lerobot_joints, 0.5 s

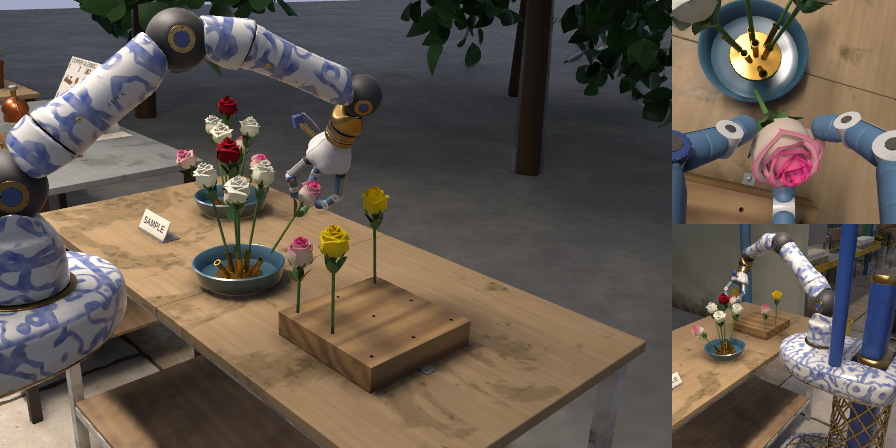R joints 13 46 -11 68 38 83 -18, 601 -50 180, -2 54 -84, 97 -20 -16, 44, tips 0 -30 146, 27 16 146, -26 15 146. Torso joints 574. Base. Camera -237 -1074 611, 62 70 -35, 75 -66 2
{"j1.pos": 12.8, "j2.pos": 46.5, "j3.pos": -10.7, "j4.pos": 68.4, "j5.pos": 38.0, "j6.pos": 82.8, "j7.pos": -17.5, "grip.pos": 31, "thumb_x.pos": 0.0, "thumb_y.pos": -30.1, "thumb_z.pos": 146.0, "index_x.pos": 26.8, "index_y.pos": 15.6, "index_z.pos": 146.3, "middle_x.pos": -25.5, "middle_y.pos": 14.7, "middle_z.pos": 146.1, "t1.pos": 573.9, "forward.pos": 0.0, "left.pos": 0.0, "turn_left.pos": 0.0}

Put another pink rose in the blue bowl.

{"j1.pos": 11.5, "j2.pos": 48.0, "j3.pos": -9.4, "j4.pos": 69.3, "j5.pos": 39.3, "j6.pos": 81.0, "j7.pos": -16.8, "grip.pos": 21, "thumb_x.pos": 0.0, "thumb_y.pos": -26.0, "thumb_z.pos": 144.7, "index_x.pos": 20.9, "index_y.pos": 12.2, "index_z.pos": 144.5, "middle_x.pos": -20.3, "middle_y.pos": 12.1, "middle_z.pos": 144.5, "t1.pos": 573.9, "forward.pos": 0.1, "left.pos": 0.1, "turn_left.pos": 0.0}
